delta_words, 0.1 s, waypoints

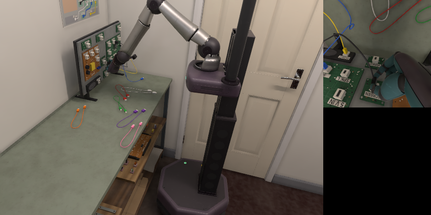R -305 628 1512, -60 4 80, -1 100 -6, 5, tips 13 33 124, 16 60 125, 7 46 62, -10 43 56, -22 42 51. Base. Camera 1667, 4 53 85, 100 -7 0

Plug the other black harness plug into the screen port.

R left 5 away 2 tipnear 1 tipleft 1 close 5t502512496i502488496m500500500r500499500l500500500 B500500500
